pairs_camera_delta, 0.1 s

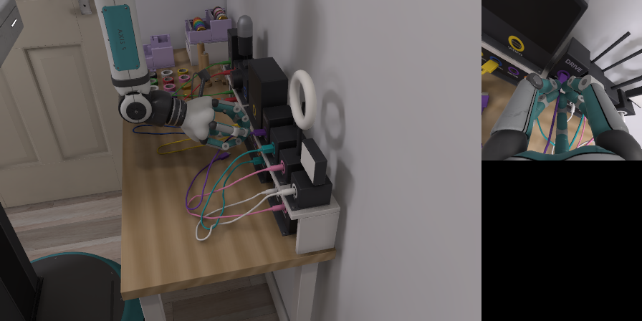R 6 -73 964, 90 19 39, 9 80 -60, 12, tips 0 -15 144, 12 -4 143, 7 12 143, -7 11 144, -12 -5 143. Base. Camera 682, -2 -80 -60

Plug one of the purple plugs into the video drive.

position x=-32 y=-3 z=+3 rotation rx=-2.2 ry=-5.7 rz=+3.5 grip=+5 thumb thumb_x=+0 thumb_y=-3 thumb_z=+2 index index_x=+5 index_y=-2 index_z=+3 middle middle_x=+3 middle_y=+3 middle_z=+2 ring ring_x=-3 ring_y=+3 ring_z=+1 little little_x=-4 little_y=+0 little_z=+1 | base forward=+0 left=+0 turn_left=+0.0
